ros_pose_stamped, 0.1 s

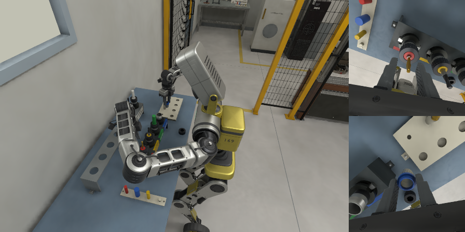R 332 -281 177, 0 0 -100, -44 -90 0, 32. L 379 156 248, -19 -4 -98, 19 -98 0, 34. Base. Camera 84 749 980, 14 -74 -66, -98 -21 3
right_pose: {position: {x: 0.3324, y: -0.2813, z: 0.1770}, orientation: {x: 0.974, y: -0.228, z: 0.000, w: 0.002}}
right_gripper: {position: 0.0316}
left_pose: {position: {x: 0.3788, y: 0.1558, z: 0.2480}, orientation: {x: 0.991, y: 0.094, z: -0.099, w: 0.011}}
left_gripper: {position: 0.0340}
base: {forward: 0.0000, left: 0.0000, turn_left: 0.000}

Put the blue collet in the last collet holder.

right_pose: {position: {x: 0.3393, y: -0.2377, z: 0.1980}, orientation: {x: 0.988, y: -0.155, z: 0.003, w: -0.001}}
right_gripper: {position: 0.0214}
left_pose: {position: {x: 0.3845, y: 0.1987, z: 0.2191}, orientation: {x: 0.990, y: 0.121, z: -0.070, w: 0.008}}
base: {forward: -0.0001, left: -0.0001, turn_left: 0.000}
